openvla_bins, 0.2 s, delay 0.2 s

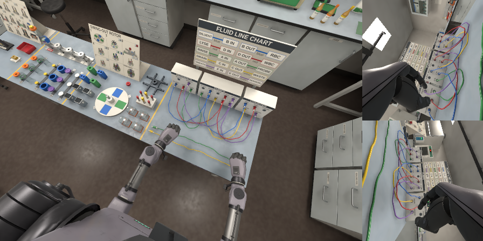R 337 209 787, 64 -31 70, -39 -92 -5, 8, tips 15 31 124, 22 63 125, 5 44 74, -11 40 66, -27 37 59. L -41 43 840, 11 -52 85, -77 49 40, 9, tips 15 -30 125, 22 -64 125, 5 -43 74, -11 -40 66, -27 -38 60. Base. Camera 926, 0 -36 -93

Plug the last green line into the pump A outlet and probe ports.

133 136 133 129 136 162 25 128 128 128 128 128 128 128 128 128 128 128 128 128 128 128 109 126 138 122 110 94 23 128 128 128 128 128 128 128 128 128 128 128 128 128 128 128 128 128 128
